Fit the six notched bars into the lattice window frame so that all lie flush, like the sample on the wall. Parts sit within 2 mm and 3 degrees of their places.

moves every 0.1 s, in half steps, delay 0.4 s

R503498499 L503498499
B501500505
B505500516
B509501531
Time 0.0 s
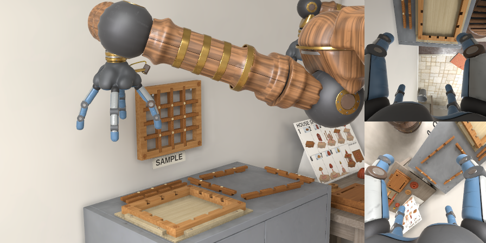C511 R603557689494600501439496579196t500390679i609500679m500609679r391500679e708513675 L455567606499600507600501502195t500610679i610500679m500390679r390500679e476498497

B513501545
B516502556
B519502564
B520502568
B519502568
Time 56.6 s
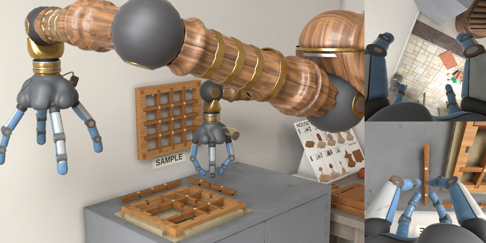C511 R525626683500600500400500501037t500472679i528500679m500528679r471499678e628559702 L426566531496600506590501544195t500610679i610500679m500390679r390500679e491498442

R501524498
R498528499
R498528499
R501524498e495508497
R503518499
R504514500
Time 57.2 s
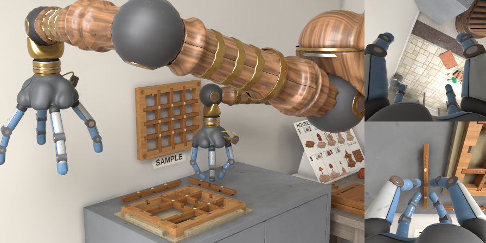C511 R524630683500600500400500502037t500472679i528500679m500528679r471499678e627561701 L426566531496600506590501544195t500610679i610500679m500390679r390500679e491498442

R503510499
R503508499
R502504501
R502502501
hold
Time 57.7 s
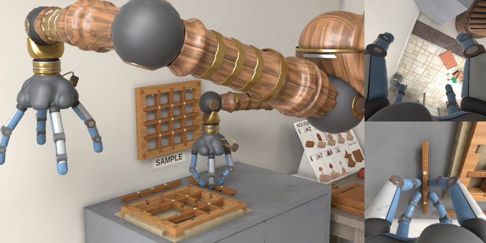C511 R524636683500600500400500501037t500472679i528500679m500528679r471499678e627563700 L426566531496600506590501544195t500610679i610500679m500390679r390500679e491498442

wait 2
Rt500504500i496500500m500496500r504501500
hold
Rt500504500i496500500m500496500r504500500
Rt500504500i495500500m500495500r505500500
Rt500504500
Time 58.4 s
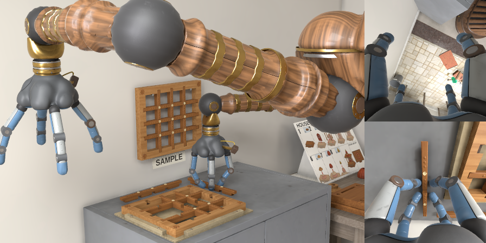C511 R524637683500600500400500501037t500472679i528500679m500528679r472499678e627564700 L426566531496600506590501544195t500610679i610500679m500390679r390500679e491498442

Rt500505500i495500500m500495500r505500500
Rt500505500i495500500m500495500r505500500
Rt500501499i498499499m500498499r502500499
Rt500503498i494499497m500494497r505500497
Rt500504496i493499495m499493495r507501495
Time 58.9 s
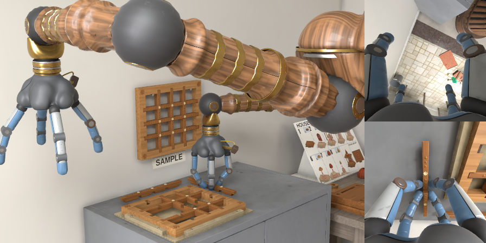C511 R524637683500600500400500501025t500478679i522500679m500522679r478500679e627564700 L426566531496600506590501544195t500610679i610500679m500390679r390500679e491498442

R504490500t500505497i493499496r506501496
R504474500t500504498m499495497r505502497
R502456496501500503500i496497498m498496498
R498442490504500506500
R491432473508500515500i496496498e505474507
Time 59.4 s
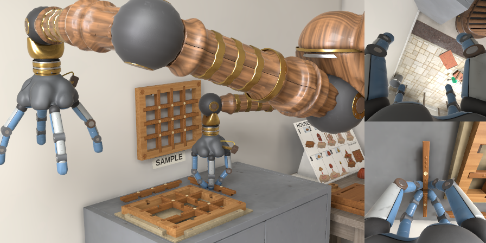C511 R524637683500600500400500501020t500480678i519502678m501519678r481499678e627564700 L426567531496600506590501544195t500610679i610500679m500390679r390500679e491498442

R481432445517500529500e508478506
R470446424517500536500e502496501
R463462411513500536500e485508494
R460474407508500529500m497496498r504503498e468518488
R458482406502500521500e453520482
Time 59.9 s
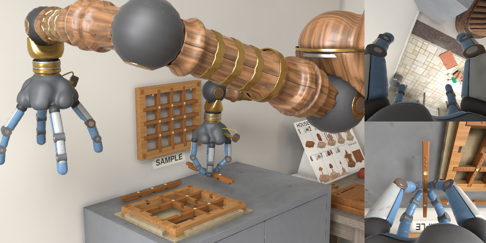C511 R521623678491599506400491501019t500480678i519501678m501519677r481499677e628559702 L426566531496600506590501544195t500610679i610500679m500390679r390500679e491498442

R456490406497500514500e441514479
R456494406494500508500e428514470
R455496407490498497500i496495498m496496498e415506463
R454500406489498487500e402498454
R453510408488500476500e389494441
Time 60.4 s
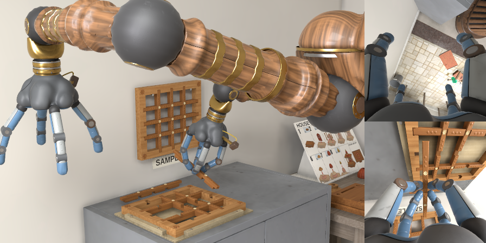C511 R510614656466593515406466500020t500480678i519501678m501519677r481499677e622561700 L426566531496600506590501544195t500610679i610500679m500390679r390500679e490498442

R452518410486500466500e379492424
R457526422490500463500e390492421
R469534441492500467500t500505497r505504498
R484538465494500477500
R497536485498500490500
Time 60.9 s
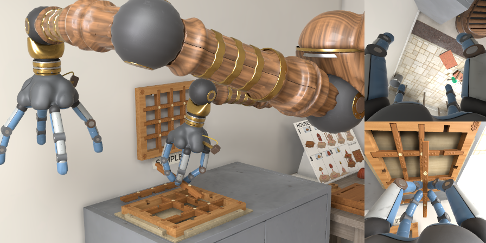C511 R496615630474596507404473503020t500480678i519501678m501519677r480499677e597561688 L426566531496600506590501544195t500610679i610500679m500390679r390500679e490498442

R502530496501500498500
R504520500
R503512499
R503506499
hold
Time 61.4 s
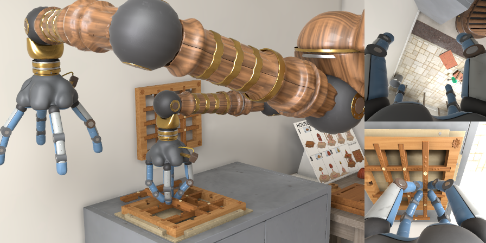C511 R489626616500600500400500504020t500480678i519501678m501519678r480499678e577562673 L425566531496600506590501544195t500610679i610500679m500390679r390500679e491498442

hold
hold
hold
R502498501
hold
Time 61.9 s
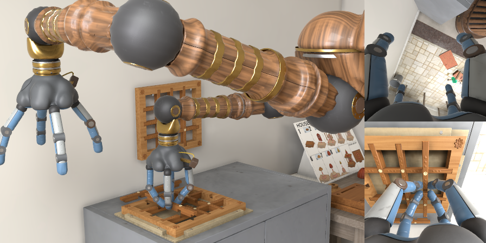C511 R489629615500600500400500504020t500480678i519501678m501519678r480499678e577564672 L426567531496600506590501544195t500610679i610500679m500390679r390500679e491498442

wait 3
R502500501498500499500
R499504502496500498500
R499508502495498497500
R499508502495498497500
R502508501
R504508500
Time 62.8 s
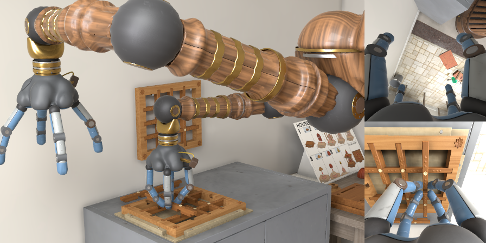C511 R489629616500600500400500504020t500480678i519501678m501519678r480499678e577564672 L426566531496600506590501544195t500610679i610500679m500390679r390500679e491498442

R504508500
hold
R504502500500502500500
R504502500500504500500
R506500501500506500500e496496498
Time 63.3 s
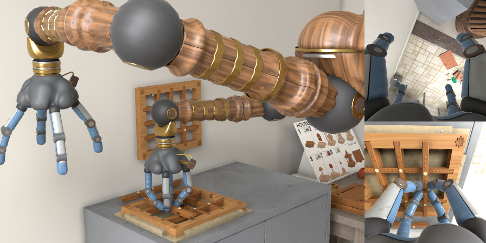C511 R488631616502600497400502503020t500480678i519501678m501519678r481499678e577566671 L426566531496600506590501544195t500610679i610500679m500390679r390500679e491498442

R504500502
R504502502501500503500
R502504501504496505500
R502502501504496505500
R503500499503498504500
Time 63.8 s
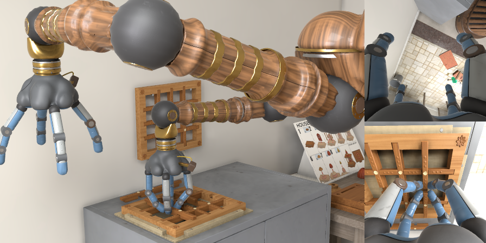C511 R489633616502600497400502505020t500480678i519501678m501519678r481499678e578566671 L426566531496600506590501544195t500610679i610500679m500390679r390500679e491498442

R501500498
R499500497502500501500
R499500497
R501500498
R503502499
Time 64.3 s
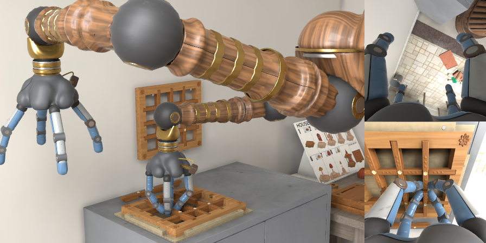C511 R489634616499600499400499504020t500480678i519501678m501519678r481500678e578566672 L426566531496600506590501544195t500610679i610500679m500390679r390500679e491498442

R503506499498500499500
R504508500
hold
hold
R502500501
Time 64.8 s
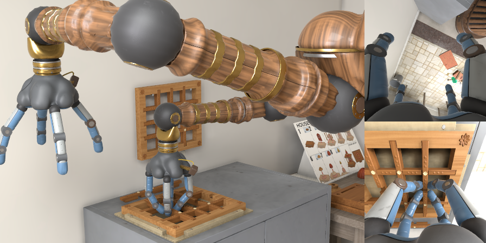C511 R488634616499600500400499504020t500480678i519501678m501519677r481499678e578566671 L426566531496600506590501544195t500610679i610500679m500390679r390500679e491498442

hold
Rt500504498i496496498m496497499r504504498
Rt500502499i498498499m498499499r502502499
R503502499t500499500i501500500m500501500r499500500
Rt500499500
R502500501t500498500i502500500m500502500r498500500
R502496501t500498500i503499500m500503500r497501500
R503494499t500495500i506499500m499505500r494501500
R504484500t500493501i507499501m499506501r494501501
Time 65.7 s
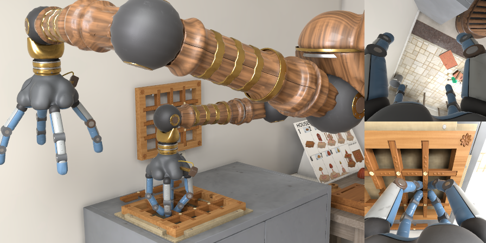C511 R489635616500600499400500504021t500479678i519501678m501520677r480499678e578567671 L426566531496600506590501544195t500610679i610500679m500390679r390500679e491498442

R506470501t500495501m499505501r495501501
R519458494502500510500m500504501
R539452486504500522500e536488539
R557458489505500534500i501500500r499500500
R570466495506500541500m500501500
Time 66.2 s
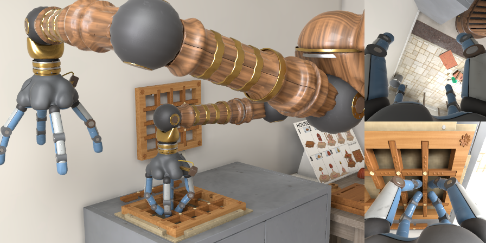C511 R489634616500600499400500504032t500473678i525501678m501525678r475499678e578567671 L425567531496600506590501544195t500610679i610500679m500390679r390500679e491498442

R567474510508492538500
R550480535514474525500e573492551
R527488557519460512500e559466546
R504494567521456502500
R489496569523454494500
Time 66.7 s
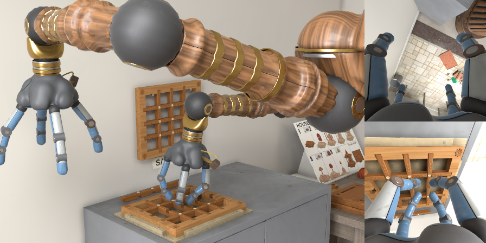C511 R499623614475597504403475503038t500471679i528500678m500528679r472500679e591566683 L426566531496600506590501544195t500610679i610500679m500390679r390500679e491498442

R482496570525454490500
R477496571524454488500
R474498572523454487500e493444505
R470500572523454487500
R466500570523454485500
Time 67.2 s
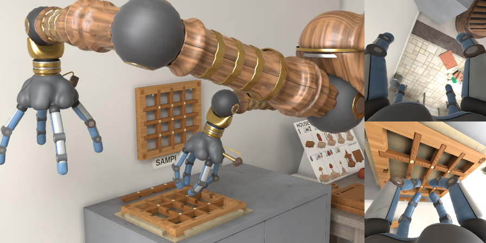C511 R504620628462592509412468464038t500471679i528500678m500529679r472500679e606558694 L426567531496600506590501544195t500610679i610500679m500390679r390500679e490498442

R466500570522454484500
R463500571520456483500
R462504570520454483500e468474484
R460504569517452484500e464476482
R463506562516456486500e467486481
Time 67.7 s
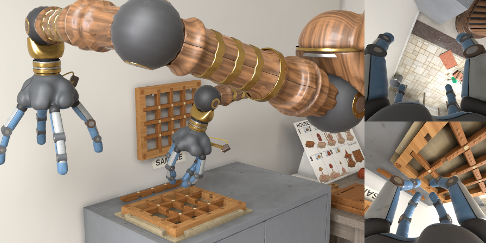C511 R496620649470594514436491424038t500471679i528500678m500529679r472500679e604544695 L426566531496600506590501544195t500610679i610500679m500390679r390500679e491498442

R472506551514464487500e467494481 Le495500506
R479506536510470489500
R487512525508478493500
R492508516505486498500
R498510508
